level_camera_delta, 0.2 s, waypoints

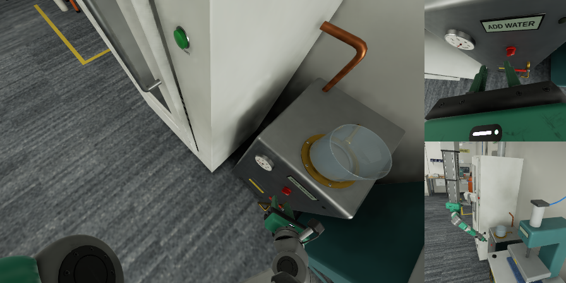R 244 548 -21, 29 71 65, 87 9 -49, 37. Base. Camera 1301, 0 93 36, 100 0 0

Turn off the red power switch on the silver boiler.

R500501500502501500500 B500500500
